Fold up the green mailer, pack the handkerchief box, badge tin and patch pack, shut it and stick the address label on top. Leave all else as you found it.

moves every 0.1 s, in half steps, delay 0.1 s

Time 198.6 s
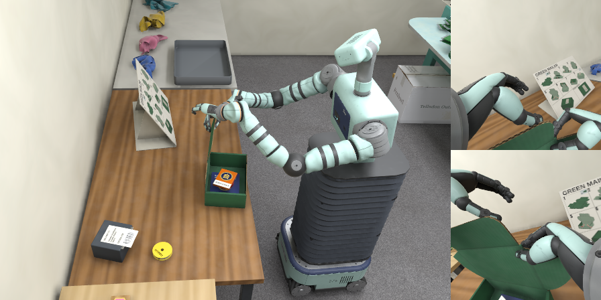C540 R492771600489540409401498511000t516532604i518542605m503544604e570785683 L487750596476578558595532496054t513492605i518425605m503425605e572762535

Rt497515494i499492496 L539524492499502488500t500505500
L532532489499500484500t499506500
L526538486500500482500t497507500
L519544484500500480500t495510499
L511546483498502480500t493511499
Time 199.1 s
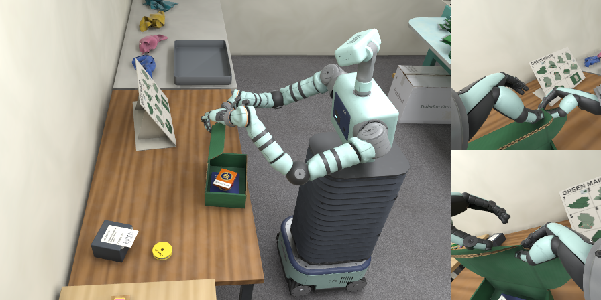C540 R492772600489540409401498511000t515532604i519542605m503544604e570785683 L495759594488580558598518496052t518490605i518425605m503425605e575767530

Rt497512496i498494498m500499500 L505548487498502482500t492512499
R498502498t499504499i499498499 L498550490498500482500t491511499
R498500498t500499500i500500499m500501500 L495548495498500482500t494501499i500502500m500503500
R498498498t500498500i501501499 L495532497497500488500t497489500i500508500m500508500
R501496504t500498500i501502500m500502500 L500512498t499487500i500512500m500512500
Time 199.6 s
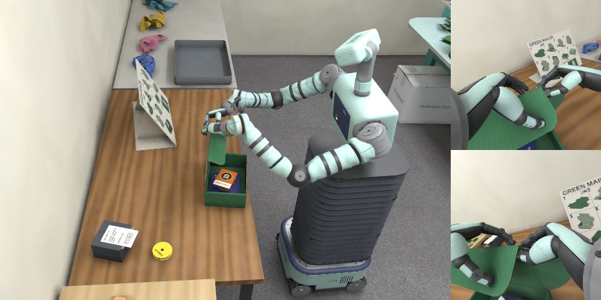C540 R491772600489540409401498512002t516530605i519544605m503545604e570785683 L495771592501582557600502496057t514498604i518428605m503428605e576768531

R505500525t500498500i500502500m500503500 L504502499t499487500i500512500m500512500
R508506545502502500500t500494500i500507500m500507500 L504500501t498488500i500510500m500510500
R507508541510510498500t498495500i500508500m500507500 L504502501t498488500i500500499m500499500
R506506527517518494500t498497500i499507501 L502504502t498489500i500498500m500498500
R504504518521524491500t498499500 L498510500t500496499i500505499m500503499
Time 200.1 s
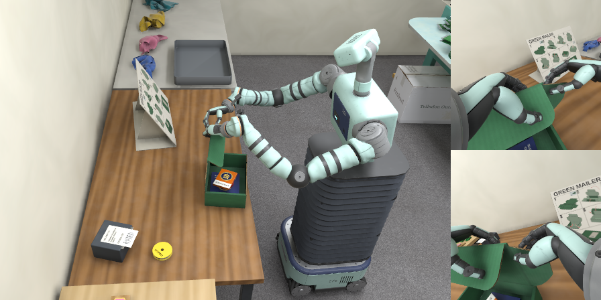C540 R492774609483546413402499519015t514525604i519552605m503553605e572786688 L496772592501582557600502496040t513488605i518436605m503435606e576769530

R505504513523526491500i499501500 L494516499t500497499i500509499m500506499
R504504511525526491500t499500500 L494516499
R505504513525524491500 L494514501
R505504513523524491500 L494510501t499496500i500502500
R504504511521524491500 L496506501
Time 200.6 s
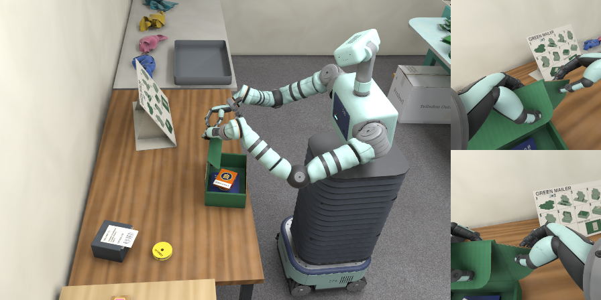C540 R492777614468567433410501544016t513525605i518553605m503554605e570785684 L494775592501582557600502495032t515487604i518443605m503441605e576770531

R504502507515516495500 L498506500m500499500
L498504498t499498500
L497488495t499500500m500499500
L499472488t499501500i500499500
L500464482t499502500
